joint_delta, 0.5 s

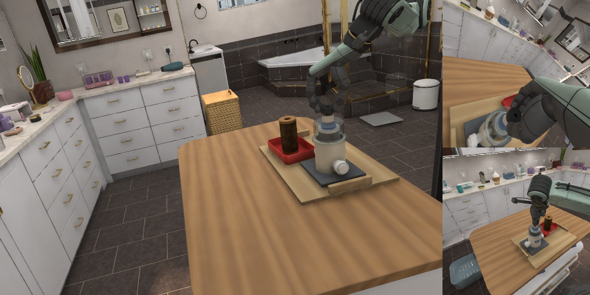R joints -62 15 90 -39 -104 85, 425 377 992, 1 1 -100, 84 -54 0, 30, tips 19 31 148, 31 80 150, 8 80 149, -14 51 68. Torso joints 837. Camera 533 1219 1271, 22 -90 -39, -97 -16 -18

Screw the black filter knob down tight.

R515451570530590336504t500497500i500502500m500502500r500500500
